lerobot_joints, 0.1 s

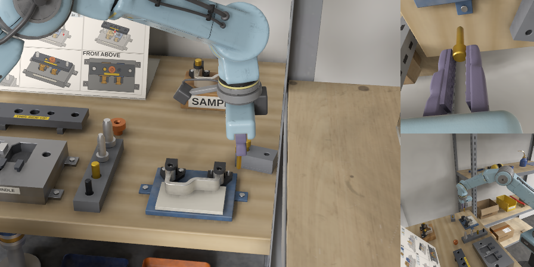R joints 40 47 -16 73 -8 69 11, 470 -480 112, 0 -7 -100, 100 7 0, 12. Torso joints 519. Camera -437 -496 719, 83 8 -55, 10 -100 1
{"j1.pos": 40.3, "j2.pos": 46.7, "j3.pos": -15.7, "j4.pos": 72.7, "j5.pos": -8.5, "j6.pos": 69.1, "j7.pos": 11.0, "grip.pos": 17, "t1.pos": 518.8}

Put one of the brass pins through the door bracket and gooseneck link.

{"j1.pos": 42.8, "j2.pos": 44.9, "j3.pos": -9.6, "j4.pos": 75.2, "j5.pos": -11.4, "j6.pos": 66.4, "j7.pos": -6.0, "grip.pos": 0, "t1.pos": 518.8}
